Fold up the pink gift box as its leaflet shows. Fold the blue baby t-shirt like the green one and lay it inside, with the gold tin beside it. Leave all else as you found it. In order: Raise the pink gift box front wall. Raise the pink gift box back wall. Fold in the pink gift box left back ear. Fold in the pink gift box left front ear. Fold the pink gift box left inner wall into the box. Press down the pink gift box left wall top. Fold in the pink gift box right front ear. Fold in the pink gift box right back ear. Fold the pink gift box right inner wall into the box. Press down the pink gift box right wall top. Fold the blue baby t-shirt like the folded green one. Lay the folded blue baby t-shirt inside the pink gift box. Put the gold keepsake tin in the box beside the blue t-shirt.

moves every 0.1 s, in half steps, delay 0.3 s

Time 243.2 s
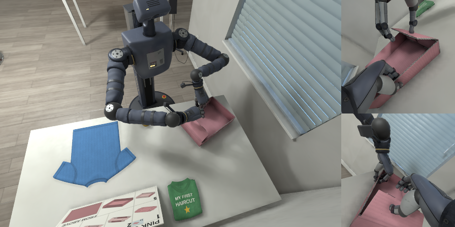C558 R545695367534592521577460549049t516514624i521578625m504578625r488579622l473581609e436673358 L557715397501600498454503589000t515459624i519447624m504448625r488451621l473451609e603681476

R477496480
R471500476502500499500e473500499 Li501518492m501507497
R466504474504500498500t499500500e469500499
R465506472t500498500
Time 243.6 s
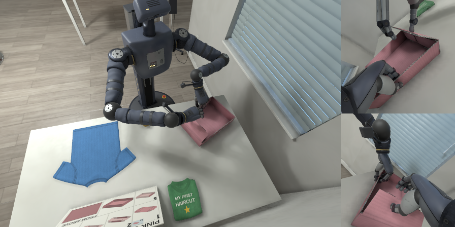C558 R543695366534592521577460549045t514518624i521578625m504578625r488579622l473581609e435673358 L557715397501600498454503589000t515459624i519447624m504448625r488451621l473451609e603681476

R466508474501498497500t501497501
R468510475t501497501
R468512475502500499500t501497501
R468512475504500498500t502498500
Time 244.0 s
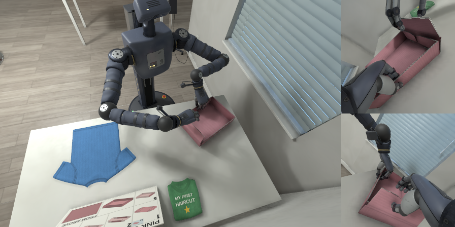C558 R536695361535591523577458549043t513520624i521578625m504578625r488579622l473581609e429673358 L557715397501600498454503589000t515459624i518446625m505448625r488451621l473451609e603681476

R468512475
R469512472501500497500
R470512474
R477510480502500499500e486500502
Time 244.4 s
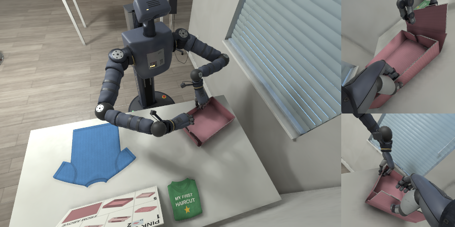C558 R529697356536590524576456549047t514515625i521578625m504578625r488579622l473581609e423675359 L557715397501600498454503589000t515459624i518446625m505448625r488451621l473451609e603681476

R486506484e489494501
R494504492e494498501
hold
R502500499500500500500
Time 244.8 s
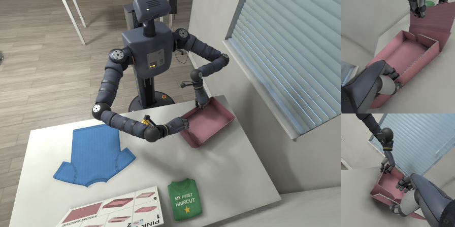C558 R523699351538589525575455548048t515515624i521578625m504578625r488579622l473581609e419677360 L557715397501600498454503589000t515459624i518446625m505448625r488451621l473451609e603681476

L501514502
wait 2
R503502496
hold
Lt500474488m500507497r500504498
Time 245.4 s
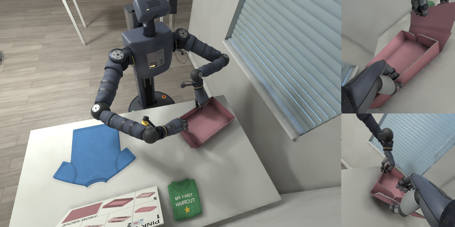C558 R522699350538589525575455548048t515515624i521578625m504578625r488579622l473581609e418677360 L557715397501600498454503589000t515459624i518446625m505448625r488451621l473451609e603681476

R502502499
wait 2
R497498493500498500500
R492494482502496499500
R486490471502492499500
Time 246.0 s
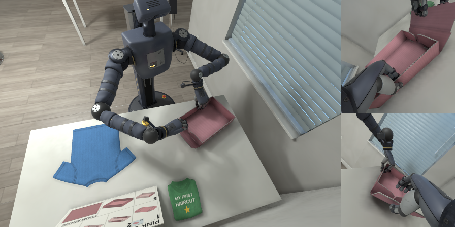C558 R522699350538589525575455548048t515515624i521578625m504578625r488579622l473581609e419677360 L557715397501600498454503589000t515459624i518447625m504448625r487451621l473451609e603681476

R482490462502490499500
R478494457501492497500
R475500456
R476504458500498500500
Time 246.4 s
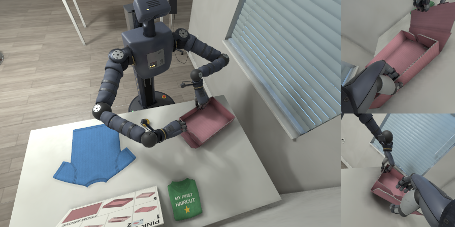C558 R519697346538589527572454551048t515515624i521578625m504578625r488579622l473581609e420676359 L557715397501600498454503589000t515459624i518447625m504448625r487451621l473451609e603681476

R480508463
R490520474
R499530483e511502499
R506534493e509504500
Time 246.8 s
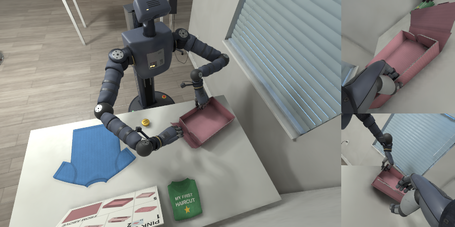C558 R514697338538588528570453553048t515515624i521578625m504578625r488579622l473581609e423676359 L557715397501600498454503589000t515459624i518447625m504448625r487451621l473451609e603681476

R511530499
R521522512 L501516502
R532510522
R537502527 Lt501474488i501517492m500506498r501503498
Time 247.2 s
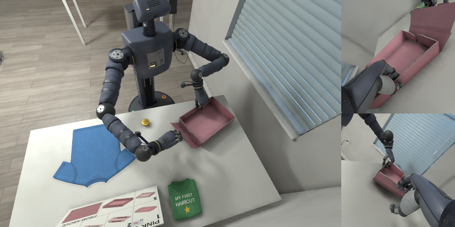C558 R513702334538588529570453553048t515515624i521578625m504578625r488579622l473581609e425676359 L557715397501600498454503589000t515459624i518447625m504448625r487451621l473451609e603681476

R537502527m499501501
R536498525 Li500515493
R534496526 Lt499473487i496508497m501505498
R533496524
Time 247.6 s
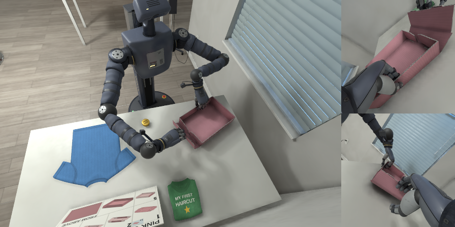C558 R519703338539588529570452553048t515515624i521578625m504578625r488579622l473581609e427678359 L557715397501600498454503589000t516459624i523447625m504449625r488451620l473451609e603681476

R533496524e514494498 Li497512495m501505497r500502499
R534494522e514492498 Lt499475488i498515494m501506497
R532496522e516494497
R530500521m501501500
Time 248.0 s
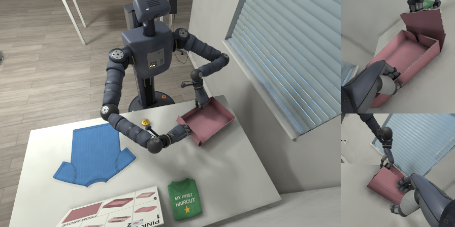C558 R526702344538588529570453553048t515515624i521578625m504578626r488579622l473581609e430678359 L557715397501600498454503589000t516459624i522445625m504448626r488451620l473451609e603681476

R529500520
R529504520 Li498515493m500507496
R528508518
R525512515
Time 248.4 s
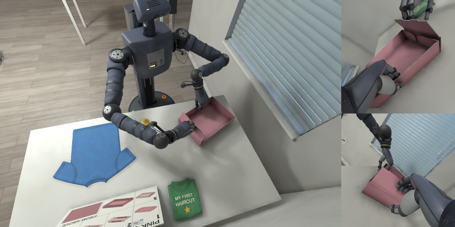C558 R533701349538588528570453553047t515515624i521578625m504577626r488579622l473581609e433677359 L557715397501600498454503589000t516459624i521446625m505448626r487450620l473451609e603681476

R523514516i500502500 Li500517492m500507497
R520516515i500504500m499502500
R517520512 Li501518491
R515522508i500505501 Li502519491
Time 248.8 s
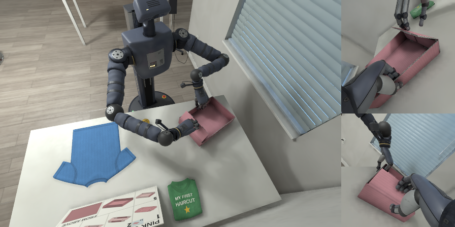C558 R538702352538588528570453553046t515515624i521575625m505577625r488579622l473581609e436678359 L557715397501600498454503589000t515459624i519446625m504448625r487450620l473451609e603681476

R512522507i500504501m500503500
R509522505i500503500 Li498514494m501506497
R505522502 Li497512495
R504520500i499500500m500503501
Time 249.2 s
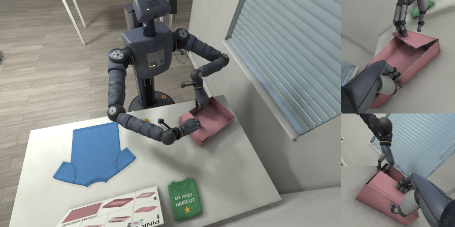C558 R541705354538588529570453553047t515515624i521578625m504577625r488579622l473581609e438680360 L557715397501600498454503589000t515459624i522446625m503448625r487450620l473451609e603681476

R502516499i500498500 Li498514494
Rm500502502
hold
Li498515493m501507497
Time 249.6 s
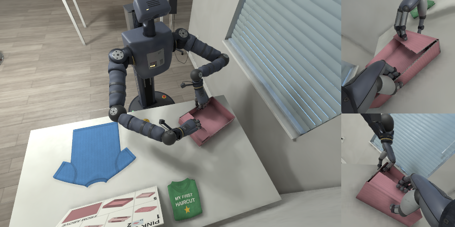C558 R542708355538588528570453553049t515515624i521581625m504579624r488579622l473581609e439682360 L557715397501600498454503589000t516459624i522446625m503448625r487450620l473451609e603681476

hold
R501506497t500504500i500496500m500496500r500496500l500497500
R502508499498500505500i500495500m500495500l500496500 Li500517493
R504512500494500507500t500504500m500494500l500496500
R504516500492500511500t500506499m500497499r500496500l500495500
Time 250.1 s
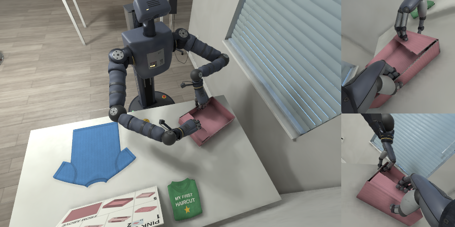C558 R542709355538588528570452553049t515515624i521579625m504580626r488579622l473581609e439682360 L557715397501600498454503589000t515459623i520446625m503448625r487450620l473451609e603681476

R504520500489500514500t500507499i500498500e509480496 Li496511495
R504520500488500517500t500507499i500497499m500497499r500496500l500497500e513474494 Li495509496
R505518502488500517500 Li495511495
R504518500488500517500i500496500l500499500 Lt498476489i497515494m501507496
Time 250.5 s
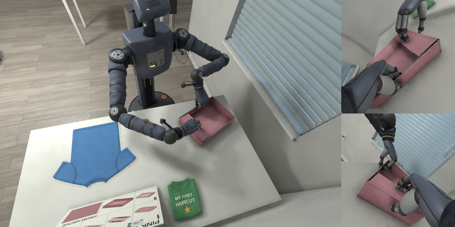C558 R542710356534590525572457555043t515518624i521574625m504578626r488574622l473576609e440681360 L558715397501600498454503589000t517459624i526446625m503449625r487451620l473451609e603681476

R502518499490500516500
R502516499492500515500r500499500 Li498516493
R501514497494500511500
Rt501503500i500499500 L500516500
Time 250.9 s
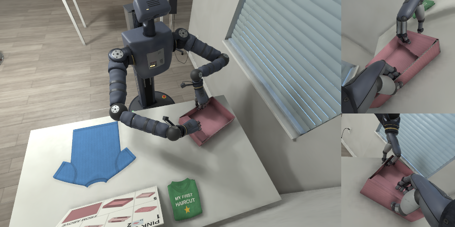C558 R542712356524596517576471558038t515521624i521573625m504575625r488571622l473573609e442676359 L557715397501600498454503589000t516458623i522445625m503448626r487450620l473451609e603681476

hold
hold
R499514498495500504500
R499518498493500510500
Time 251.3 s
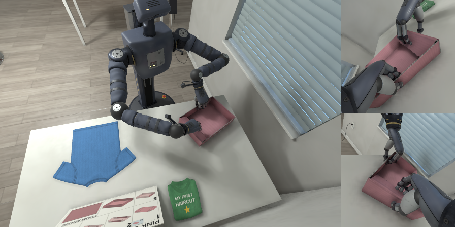C558 R542713355517598513578479559036t515522624i521572625m504575625r488570622l473573609e444674359 L557715397501600497454503589000t516459624i523446625m503448625r487450620l473451609e603681476

R498524496492500515500
R498528496489500518500i500499500
R498528496486500518500t500501500
R497524495489500514500t500503500i500495499m500497500r500498500l500497500
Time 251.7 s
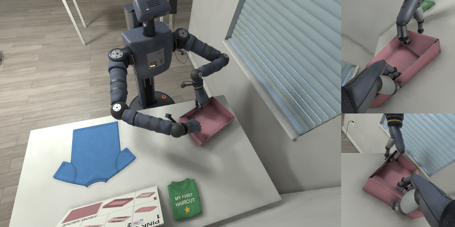C558 R542714355513599510579483559035t515523624i521572625m504575625r488570622l473573609e444673359 L557715397501600498454503589000t516459624i523446625m503448625r487450620l473451609e603681476

R497520493492500511500t500504500i500497500r500499500
R497514493495500509500i500497500l500497500
R497510495496500506500t500504499i500497500m500498500r500499500l500498500
Ri500496500m500498500l500497500
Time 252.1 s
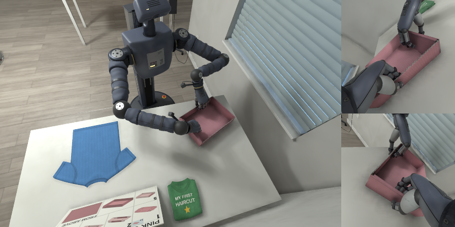C558 R541718355503600502580496560031t516526624i521571625m504573625r488569622l472571609e447671359 L557715397501600497454503589000t516459624i523446625m503448625r487450620l473451609e603681476

Rt500504499i499496499m500498500
Rt500505499i499495499m500498499r500499500
hold
Rt500502500i500497500m500499500
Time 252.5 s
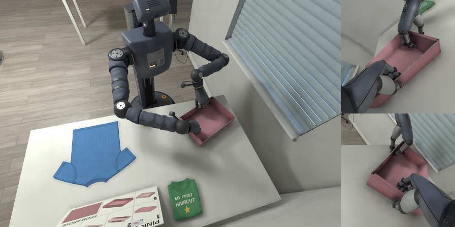C558 R541719355500600500580500560026t516529623i521569625m504571625r488569622l472568609e449670359 L557715397501600498454503589000t516459624i523446625m503448625r487450620l473451609e603681476

Rt500500501i500498500 Li496516492m502508496r501503498
Rt500499501i500499500m500500501
R498508496t501508498i500495499m500498500r500499500 L500514500t499488496i499509497m501504498r500502499
R498512496t501512496i500493498m500497499r500498500 L500510500t501500500i505501500m499501500r500500501
